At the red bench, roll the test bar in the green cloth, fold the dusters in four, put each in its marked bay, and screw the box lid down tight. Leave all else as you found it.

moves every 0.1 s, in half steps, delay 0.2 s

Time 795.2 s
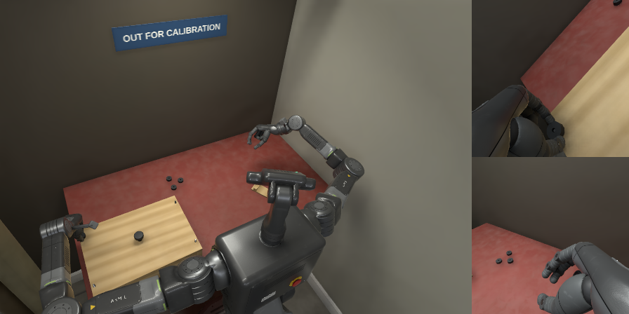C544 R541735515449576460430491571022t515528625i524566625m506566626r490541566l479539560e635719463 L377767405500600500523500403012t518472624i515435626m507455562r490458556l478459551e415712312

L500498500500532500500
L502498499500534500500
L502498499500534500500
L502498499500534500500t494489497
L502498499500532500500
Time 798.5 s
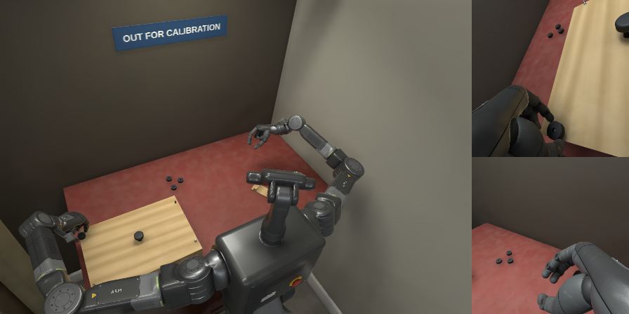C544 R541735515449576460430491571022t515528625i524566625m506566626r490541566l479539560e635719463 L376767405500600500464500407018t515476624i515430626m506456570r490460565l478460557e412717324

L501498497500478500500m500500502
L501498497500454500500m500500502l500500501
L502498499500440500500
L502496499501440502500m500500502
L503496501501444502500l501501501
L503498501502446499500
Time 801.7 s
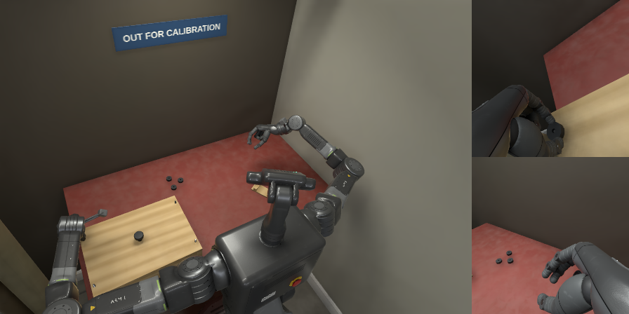C544 R541735515449576460430491571022t515528625i524566625m506566626r490541566l479539560e635719463 L376767405500600500562500422011t515473624i516437625m506456569r491460560l480460554e415712311

Lm500500497r499499498l500499498
hold
hold
Lm500499498r500498499l500499499
hold
hold
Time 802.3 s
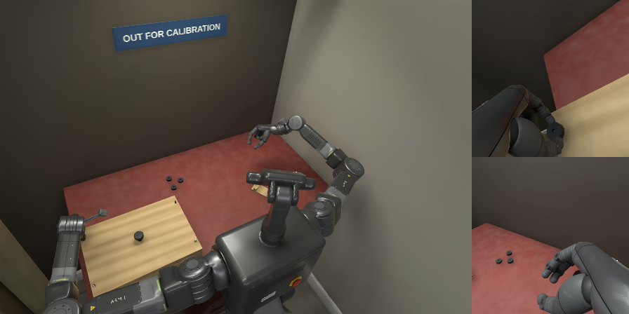C544 R541735515449576460430491571022t515528625i524566625m506566626r490541566l479539560e635719463 L376767405500600500562500422011t515473624i516437625m506455563r490459557l479459551e415712311

hold
L502498499500504500500
L502498499500512500500
L502498499500518500500
L502498499500522500500
L502498499500524500500
L502498499502524499500
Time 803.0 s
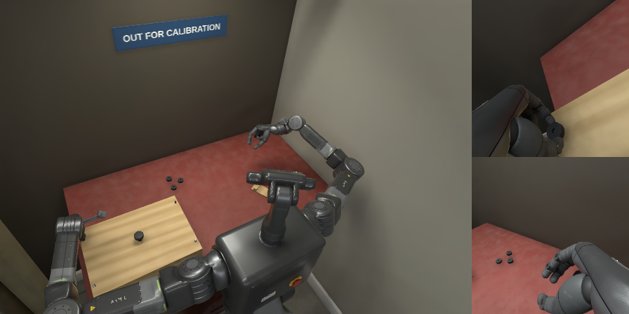C544 R541735515449576460430491571022t515528625i524566625m506566626r490541566l479539560e635719463 L376767405500600500556500417012t516472624i515436625m506455562r490458556l478459551e415712311

L502498499502522499500
L502498499500522500500t497489497i502512496r500499499
L503498501500524500500
L503498501500522500500
L503498501500516500500t494489497
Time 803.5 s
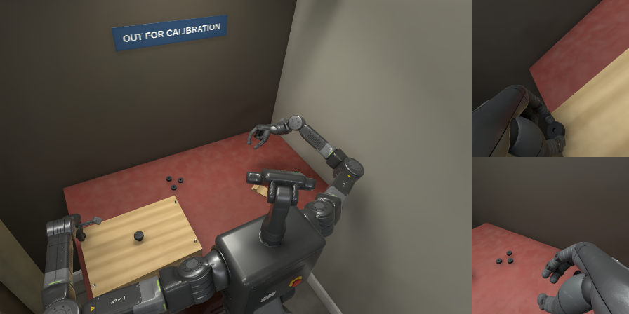C544 R541735515449576460430491571022t515528625i524566625m506566626r490541566l479539560e635719463 L376767405500600500539500408011t519472624i515436625m506455562r490458556l478459551e415712311

L503498501500510500500
L502498499500500500500
Lt492489497
hold
hold
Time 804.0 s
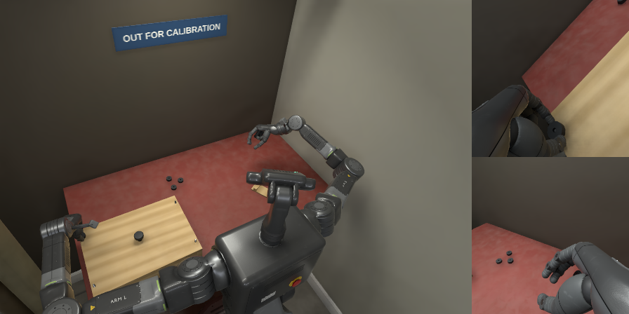C544 R541735515449576460430491571022t515528625i524566625m506566626r490541566l479539560e635719463 L376767405500600500529500404012t520472624i515436625m506455562r490457556l478459551e415713312

Lt491490497i503513497
Lt493491498i502512497
Lt496496499i501505499
Lt501500500i500500499
Lt500501500i500499500
Lt499502500i500499500
Lt499502500i500499500
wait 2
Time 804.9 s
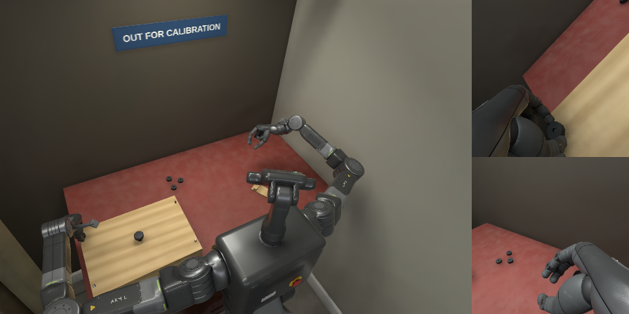C544 R541735515449576460430491571022t515528625i524566625m506566626r490541566l479539560e635719463 L376767405500600500529500404015t520474624i515433625m506455562r490457556l478459551e415713312

hold
hold
L502500499
L504502498
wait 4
Lt495498500i500499500m500502512r500503511l501502509
Lt495496500
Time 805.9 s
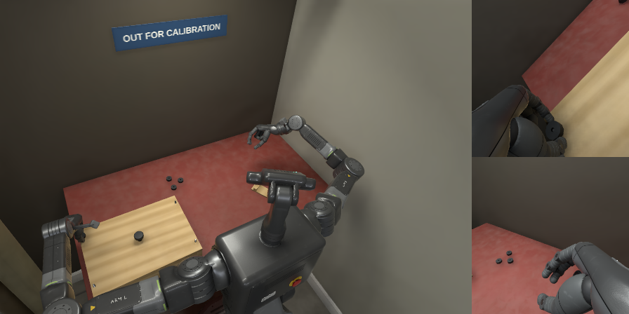C544 R541735515449576460430491571022t515528625i524566625m506566626r490541566l479539560e635719463 L377768405500600500529500404016t520475624i515433625m506455562r490457556l478459551e415713312

Lt496496500
Lt499498500i501503500r500500502l500500502
Lt500487496i502514496m500499499r500499498l500500499
Lt502475491i504526491m500500497r500500497l500500497
Lt501478493i503521493m500500497r500500497
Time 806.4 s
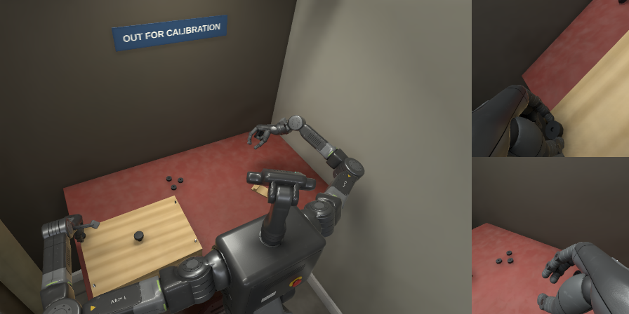C544 R541735515449576460430491571022t515528625i524566625m506566626r490541566l479539560e635719463 L377768405500600500529500404013t516473624i515432625m507457574r490460566l479461559e415713312

Lt501480493i503519494m500500497r500500497l501500497
Lt501476491i503522492m500500497r500500497
Lt501477492i503521493m500500497r500500497l501499498
Lt501476491i503522492m500500497r500500497l500500498
Lt502473489i504526490m500500497l500500498
L498498501500502500500t501475490i503524490m500500497r500499497l500500498
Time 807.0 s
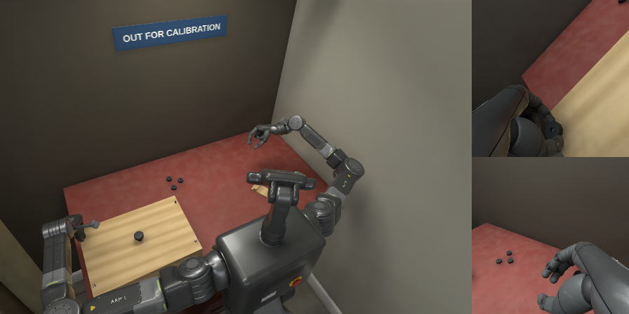C544 R541735515449576460430491571022t515528625i524566625m506566626r490541566l479539560e635719463 L377768405500600500529500404010t517471624i516435625m507457568r491460561l480460555e415713312

L500498500500508500500t501472488i502527488m500500497l500499498
L501498502500514500500t501468486i501530486m500499498
L500498500500516500500t502467485i502531485m500499498r499499499l500499499
L500498500500516500500m500499499l500499499
L498498501501516502500r499499499
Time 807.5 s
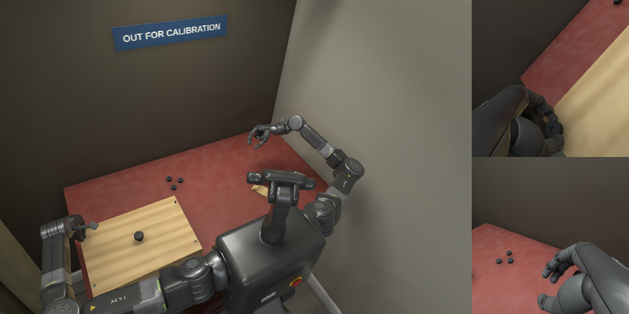C544 R541735515449576460430491571022t515528625i524566625m506566626r490541566l479539560e635719463 L377768405500600500525500403008t518470624i522436625m507456564r491459557l479460552e415713312

L496498500501514502500i505530486r500499499
L496498500500514500500
L496498500500514500500
L496498500500514500500
L496498500500514500500
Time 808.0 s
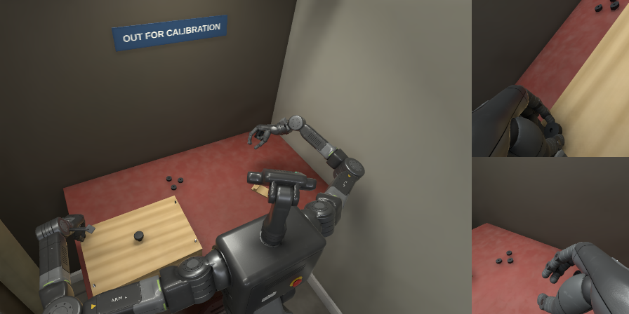C544 R541735515449576460430491571022t515528625i524566625m506566626r490541566l479539560e635719463 L377768405500600500511500401009t519470624i515436624m507455563r490458556l478459551e415714314

L497498499500514500500
L497498499500514500500t498468485r500499500
L497498499500516500500
L497498499500516500500
L497498499501516502500
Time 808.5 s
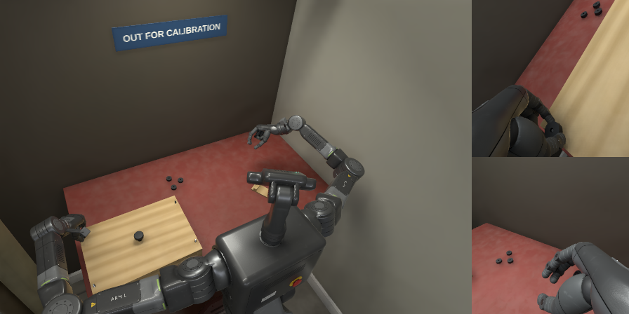C544 R541735515449576460430491571022t515528625i524566625m506566626r490541566l479539560e635719463 L377768405500600500499500400008t521469623i515436624m507455563r490458556l478459551e414715315

L498498501501512502500t495469486
L500496500500506500500
hold
hold
L498498501500508500500t493469486i506531485
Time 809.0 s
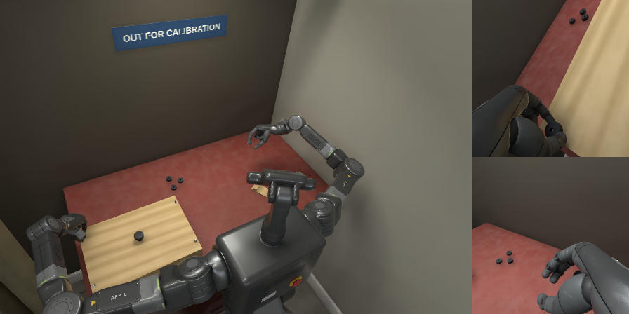C544 R541735515449576460430491571022t515528625i524566625m506566626r490541566l479539560e635719463 L377768405500600500488500401008t523469623i515436624m507455563r490457556l478459551e414716317

L498498501500516500500
L500496500500520500500
L500496500500522500500t491469486
L498498501500522500500
L500498500500520500500
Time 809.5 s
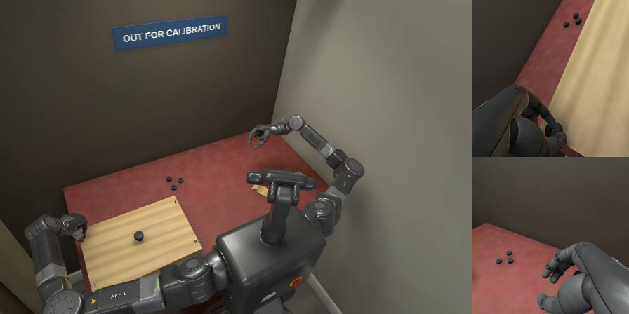C544 R541735515449576460430491571022t515528625i524566625m506566626r490541566l479539560e635719463 L377768405500600500481500402008t523469623i515436624m507455563r490457556l478459551e413716319

L500496500500514500500t490469486i506532485
hold
hold
L502498499501510502500t489469485i506533484
L502498499501518502500
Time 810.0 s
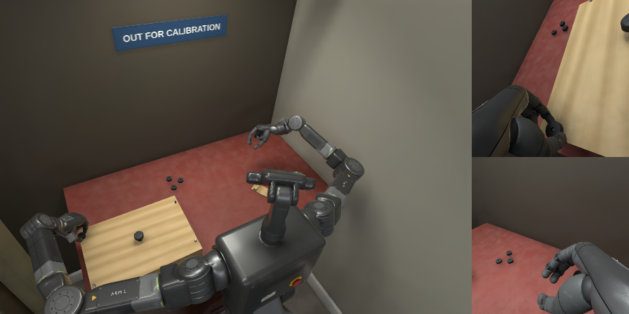C544 R541735515449576460430491571022t515528625i524566625m506566626r490541566l479539560e635719463 L376768405500600500468500405008t523469623i515436624m507455563r490457556l478459551e412718322

L502498499500520500500
L502498499497520499500
L502498499498522501500t489469486
L502498499500520500500
L502498499500514500500
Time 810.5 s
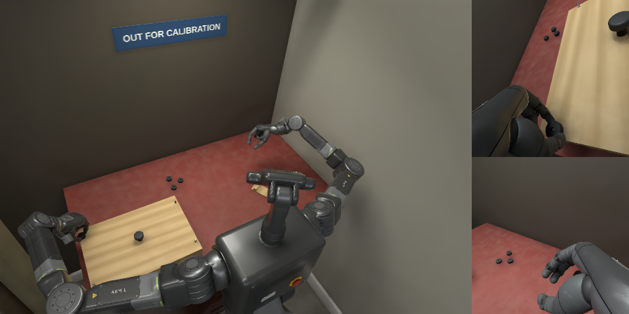C544 R541735515449576460430491571022t515528625i524566625m506566626r490541566l479539560e635719463 L376768405500600500457500410009t521469623i515436624m507455563r490457556l478459551e412719325

hold
hold
Lt488468485i506533483
hold
hold
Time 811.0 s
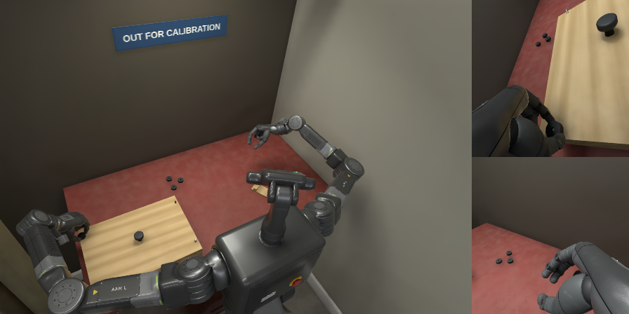C544 R541735515449576460430491571022t515528625i524566625m506566626r490541566l479539560e635719463 L376768405500600500449500414009t521469623i515436624m507455563r490457556l478459551e411719328

hold
hold
L501498497500510500500
L501498497500518500500t489469485i506534483
L502498499500522500500
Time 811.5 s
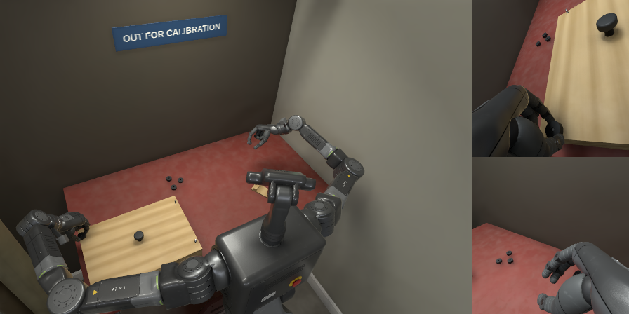C544 R541735515449576460430491571022t515528625i524566625m506566626r490541566l479539560e635719463 L377768405500600500449500414009t519469623i515436624m507455563r490457556l478459551e411719328

L502498499500522500500
L502498499500522500500
L502498499500520500500
L502498499498514501500
hold
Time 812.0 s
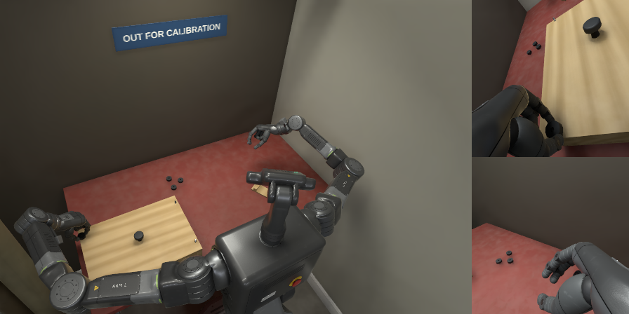C544 R541735515449576460430491571022t515528625i524566625m506566626r490541566l479539560e635719463 L377768405500600500437500423009t517469623i515435624m507455563r490457556l478459551e411720333

hold
L502498499500512500500
L502498499500520500500
L502498499500522500500e498494527
L502498499500522500500
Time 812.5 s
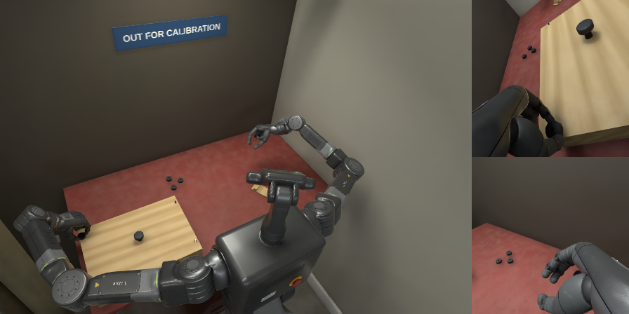C544 R541735515449576460430491571022t515528625i524566625m506566626r490541566l479539560e635719463 L376768405500600500432500427009t517470623i515435624m507455563r490457556l478459551e411721336

L502498499500522500500
L501498497500522500500
hold
hold
hold
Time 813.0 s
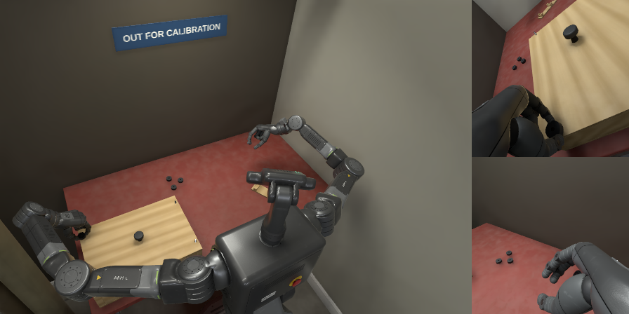C544 R541735515449576460430491571022t515528625i524566625m506566626r490541566l479539560e635719463 L376768405500600500420500440009t518470623i515435625m507455563r490457556l478459551e411720342

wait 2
Lt495484495i503519494
Lt500499500i500501500
Lt500501500i500499500
Lt498501500i500499500
L504498498t498502500i500499500
L502498499500502500500t498503500i500498500
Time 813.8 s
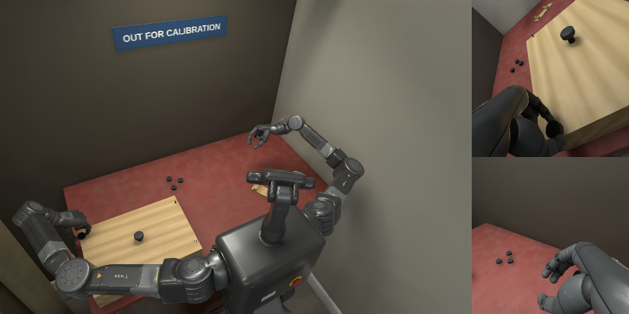C544 R541735515449576460430491571022t515528625i524566625m506566626r490541566l479539560e635719463 L376768405500600500419500441012t520471624i515433625m507455563r490457556l478459551e411720343

Lt498511500i501491500m500501504r500501502l500500502
Lt497511500i500491500m500502507r500502506l500501503
Lt498508500i500494500m500502507r500501505l501502506
Li500499500m500500506r500501503l500502505
Lm500499504r500500502l500500503
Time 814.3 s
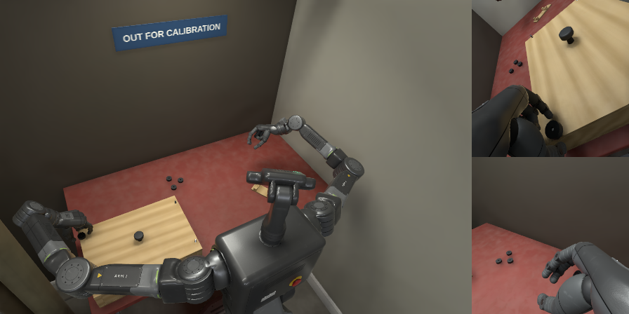C544 R541735515449576460430491571022t515528625i524566625m506566626r490541566l479539560e635719463 L376768405500600500418500442026t516482624i515424625m507457568r490459560l478459553e411720343

Lm500499503r500500502l500500502
Lr500500502
Lr500500502l500500502
Lr500500502
L502496499
L501492497r500501501
L501486497501498502500r500501501l501501500
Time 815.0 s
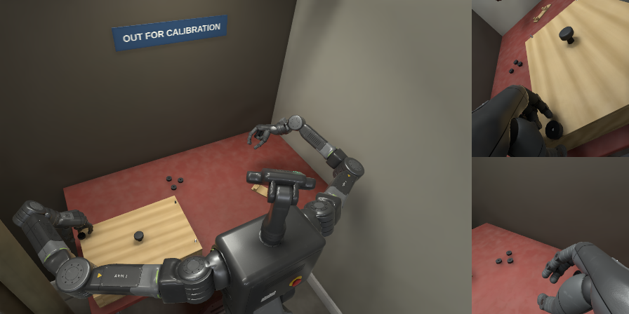C544 R541735515449576460430491571022t515528625i524566625m506566626r490541566l479539560e635719463 L376768405500600500418500442028t516484624i515424625m507456574r490459565l478460559e411720343

L500482496501496502500
L501480497500494500500
L501480497500494500500
L502480499500494500500
L503478501
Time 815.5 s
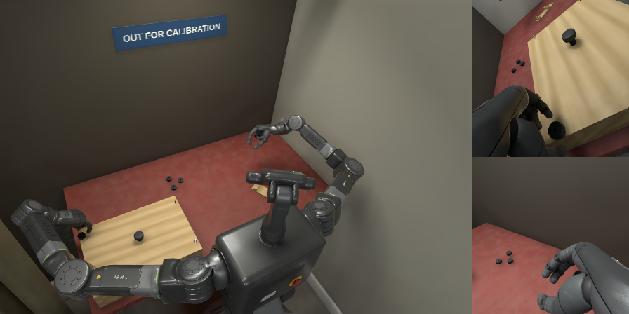C544 R541735515449576460430491571022t515528625i524566625m506566626r490541566l479539560e635719463 L376765405500600500420500440028t516484624i515424625m507456574r490460566l479461559e410719342

L504478505500494500500
L508476508500488500500
L508476510500482500500
L511476515500480500500
L512476519500478500500
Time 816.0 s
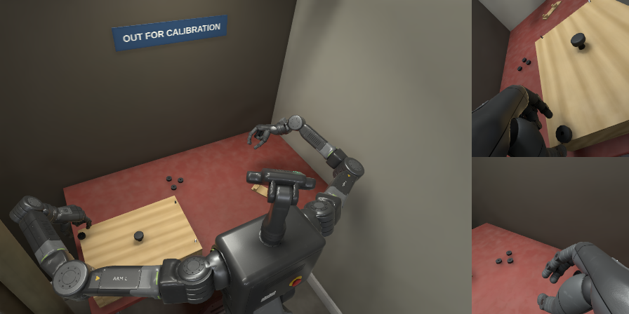C544 R541735515449576460430491571022t515528625i524566625m506566626r490541566l479539560e635719463 L377760406500600500424500435028t516484624i515424625m507456574r490460566l479461559e410718340

L517476525501476502500
L519476531503474501500
L524478536502474499500
L528478540500474500500
L534480549500474500500
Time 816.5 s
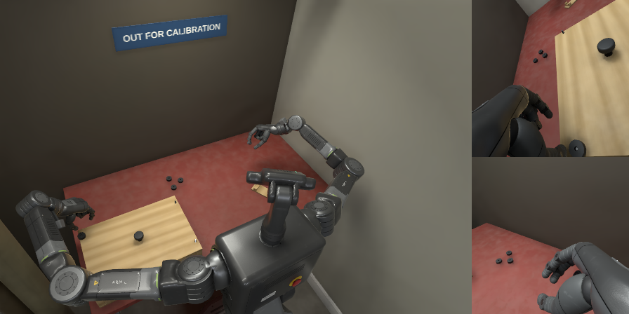C544 R541735515449576460430491571022t515528625i524566625m506566626r490541566l479539560e635719463 L380755412499600500439499421028t516484624i515424625m507456574r490460566l479461559e410716336

L537482556502474499500e500494504
L543486562502474499500e498492512
L547490565500474500500
L552492572500474500500
L555496574501474502500
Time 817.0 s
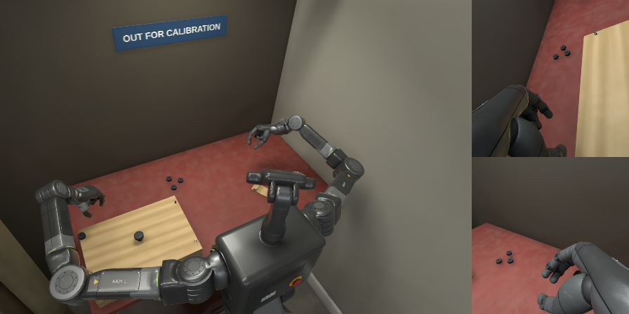C544 R541735515449576460430491571022t515528625i524566625m506566626r490541566l479539560e635719463 L389750425500600500459500409028t516484624i515424625m507456574r490460566l479461559e410715337

L559498577501474502500
L561500583502474499500
L562504585502474499500
L563508582500474500500e509500562
L563510582501474502500e512498569
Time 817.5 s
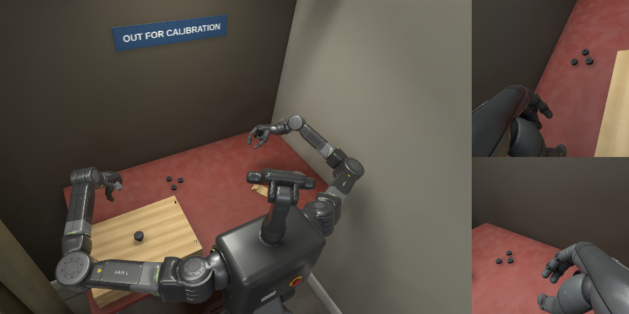C544 R541735515449576460430491571022t515528625i524566625m506566626r490541566l479539560e635719463 L403750445500600500481499402028t516484624i515424625m507456574r490460566l479461559e410716348

L561512583503474501500e515498572
L559516577502474499500
L556516576502472499500
L554518573501472502500
L550522568501474502500
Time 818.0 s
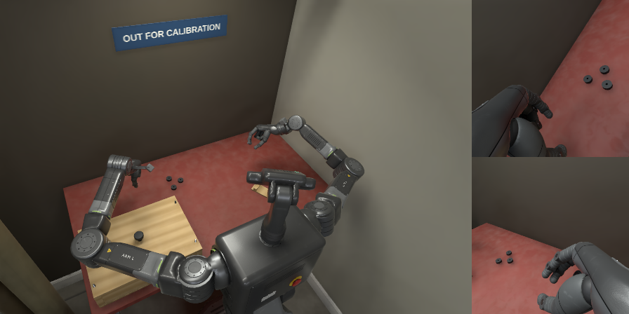C544 R541736515449576459430491571022t515528625i524566625m506566626r490541566l479539560e635719463 L419754467500600500505500400028t516484624i515424625m507456574r490460566l479461559e414716366

L545524561500476500500
L540526555502476499500
L535528548503480501500
L529528542501488502500
L524528536500490500500
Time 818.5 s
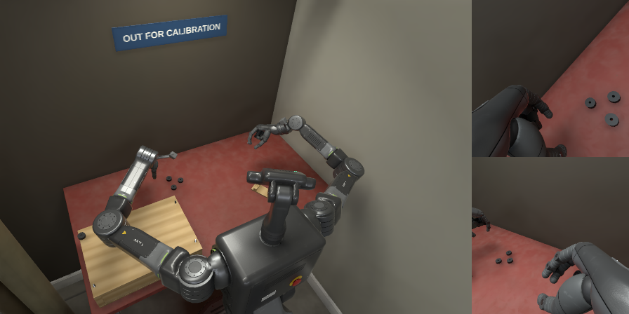C544 R541735515449576459430491571022t515528625i524566625m506566626r490541566l479539560e636719463 L431760485500600499527499404028t516484624i515424625m507456574r490460566l479461559e423718384

L520528533500492500500e531504537
L518530527503492501500
L514528522503492501500
L512528519500492500500
L510528518500492500500
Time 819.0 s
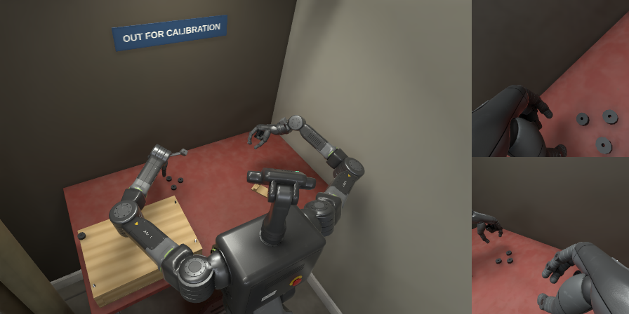C544 R541735515449576460430491571022t515528625i524566625m506566626r490541566l479539560e636719463 L438768495499600500537500407028t516484624i515424625m507456574r490460566l479461559e431720395

L506528515500492500500
L505528513500492500500
L505524511503494501500
L506524508503494501500
L503522507500494500500
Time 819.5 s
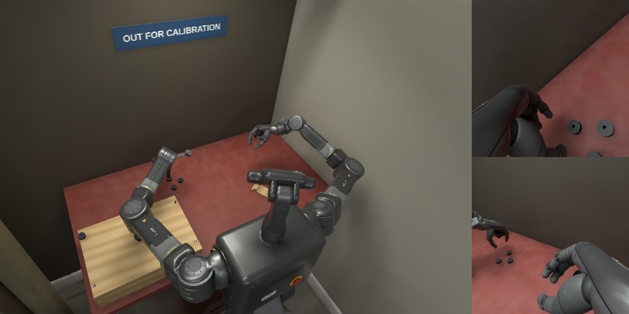C544 R541736515449576459430491571022t515528625i524566625m506566626r490541566l479539560e636719463 L440776500500600499543499410028t516484624i515424625m507456574r490460566l479461559e437724400

L503522507500494500500
L502520506500494500500
L502518504
L501508502502498499500
L500502500
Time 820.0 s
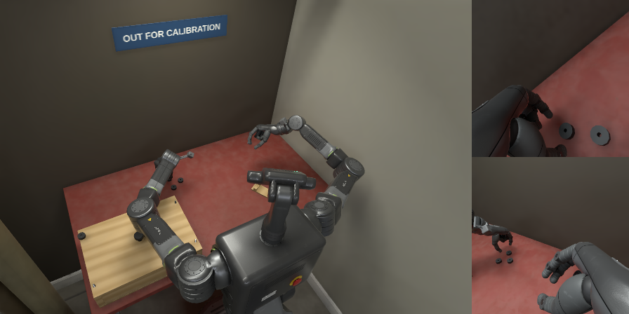C544 R541735515449576459430491571022t515528625i524566625m506566626r490541566l479539560e636719463 L441782503499600499548500412028t516484624i515424625m507456574r490460566l479461559e441727403

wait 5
L498496496
hold
hold
L498496496
hold
L498498496
L499502498
L499506498500498500500
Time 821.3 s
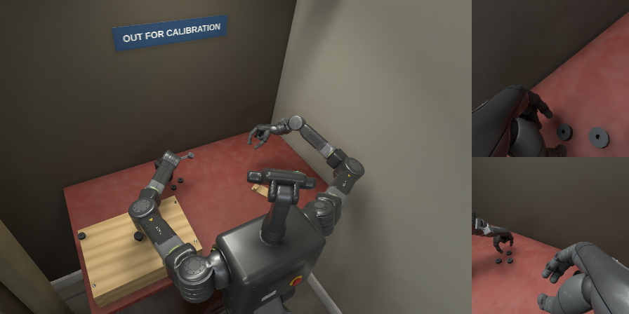C544 R541735515449576459430491571022t515528625i524566625m506566626r490541566l479539560e636719463 L441783504500600500549500413028t516484624i515424625m507456574r490460566l479461559e442728403

L499508498
L499512498500496500500
L500514500
L500516500500496500500
L500514500
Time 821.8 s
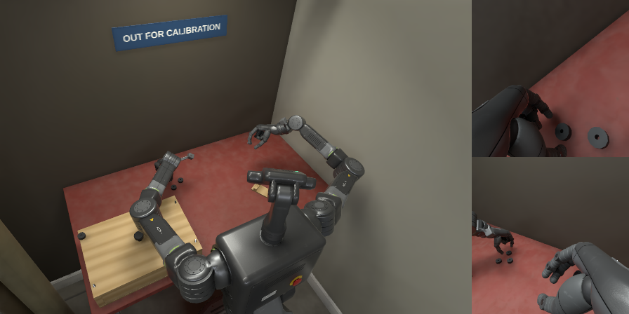C544 R541735515449576459430491571022t515528625i524566625m506566626r490541566l479539560e636719463 L441786504500600500550500414028t516484624i515424625m507456574r490460566l479461559e443729404

L499514498500498500500
L499512498
L501510497
L500508496
L498506496
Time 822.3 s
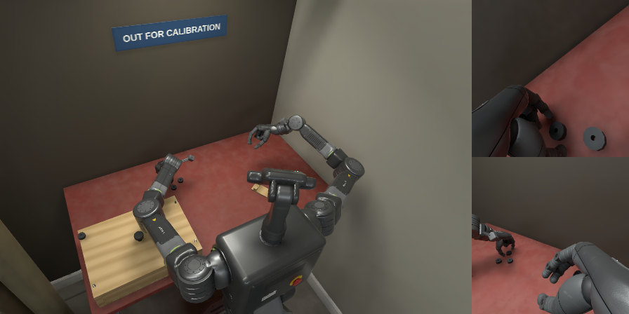C544 R541735515449576459430491571022t515528625i524566625m506566626r490541566l479539560e636719463 L441790504500600500552500415028t516484624i515424625m507456574r490460566l479461559e445731405

L498504496
hold
hold
hold
Lt499495500i500505500
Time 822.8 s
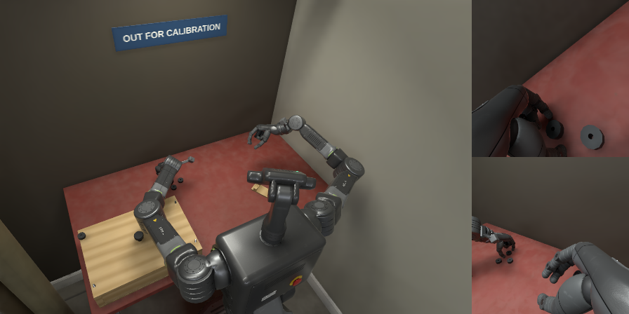C544 R541735515449576459430491571022t515528625i524566625m506566626r490541566l479539560e636719463 L441792504500600500552500415028t516484624i515424625m507456574r490460566l479461559e445732405

Lt499489500i500511500
Lt500489500i500511500
Lt500491500i500505500
Lt500498500i500504500
L499498498t500501500
Lt500498499i501508498m500500499r500500499l500499499
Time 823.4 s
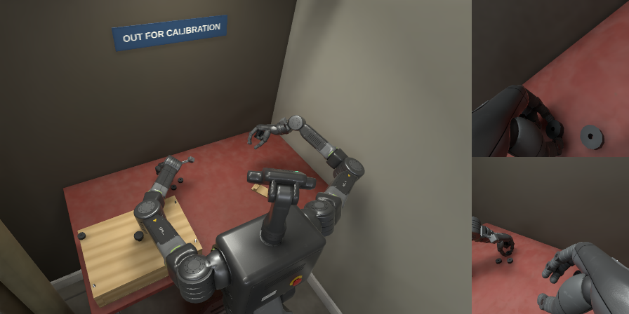C544 R541735515449576459430491571022t515528625i524566625m506566626r490541566l479539560e636719463 L441792504500600500552500415013t515473624i515433625m507456574r490460566l479461559e445732405

Lt501492498i502510497m500500497r500500497l500500497
Lt501490498l501500497
Lt501488498i501509498m500500497r500500497l501500497
Lm500500497r500500497l501499497
Lm500500497
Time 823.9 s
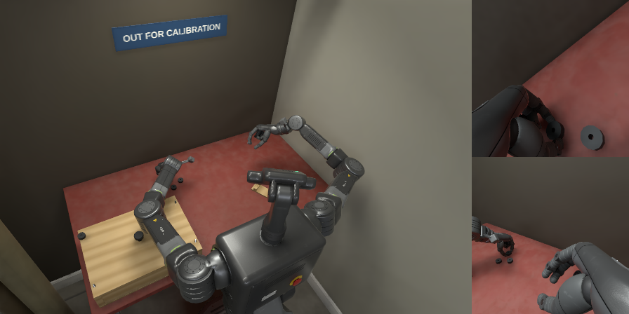C544 R541735515449576459430491571022t515528625i524566625m506566626r490541566l479539560e636719463 L441792504500600500552500415012t515473624i516437625m507456571r491460563l479461557e446732405

Lt501490498i501510497m500500497r500500497l500500498
Lm500500497l500500498
L499492498500498500500m500500497r499499497l500500498
L499488498
L499484498502496499500t502490497m500500497l500499499
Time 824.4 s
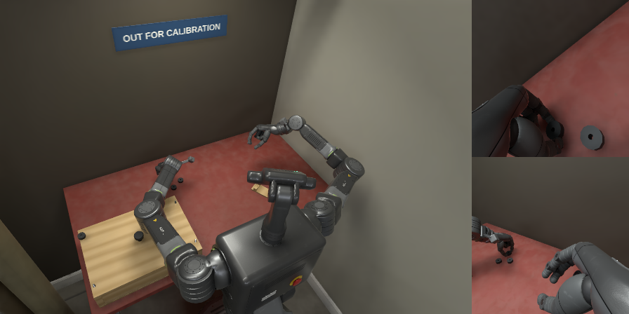C544 R541735515449576459430491571022t515528625i524566625m506566626r490541566l479539560e636719463 L441792504500600500552500415011t515473624i515436625m507456566r491460559l479460553e446732405

L500484496
L498480496500496500500m500499498r500499499l500499499
L498478496
L500478496500496500500e496484502
L499476492r500499499l500499499
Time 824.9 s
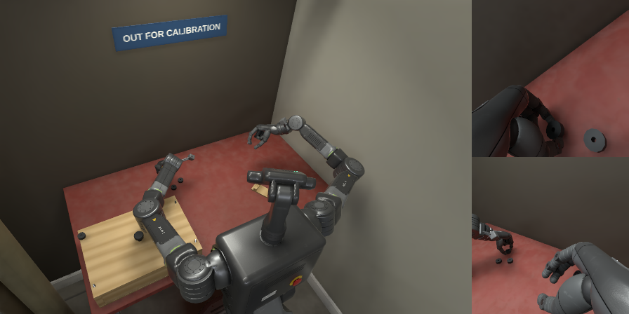C544 R541735515449576459430491571022t515528625i524566625m506566626r490541566l479539560e636719463 L441788504500600500555500416012t516473624i515436625m507456563r490459557l478459552e445730405

L498472490500498500500
L499468487500498500500
L501464482
L499460477
L497456473
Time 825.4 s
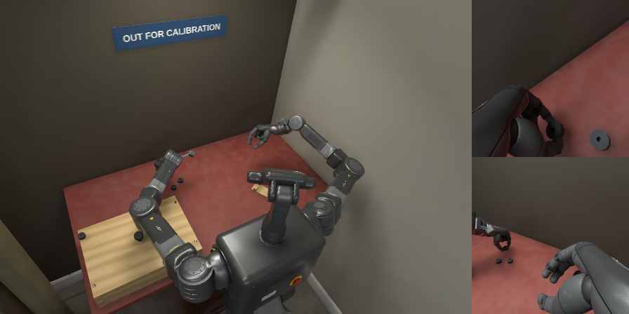C544 R541735515449576459430491571022t515528625i524566625m506566626r490541566l479539560e636719463 L441782503500600500557500418012t516473624i515436625m507455562r490458556l478458551e442727404

L496452469
L497450462
L495448457
L492446451e463476464
L490448446e461472460
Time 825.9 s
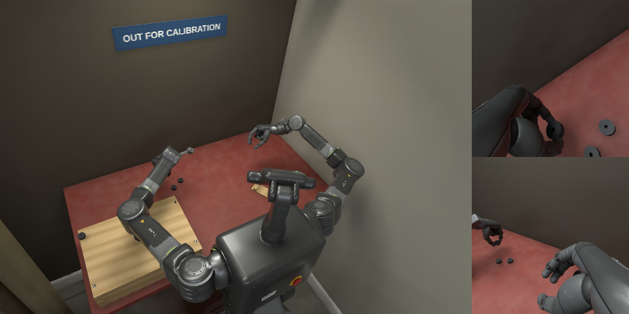C544 R541735515449576459430491571022t515528625i524566625m506566626r490541566l479539560e636719463 L441770495500600500557500418012t516473624i515436625m507455562r490458556l478458551e435723398

L487452438
L484454431
L481456423
L478460418t500490497r500499500
L474464411
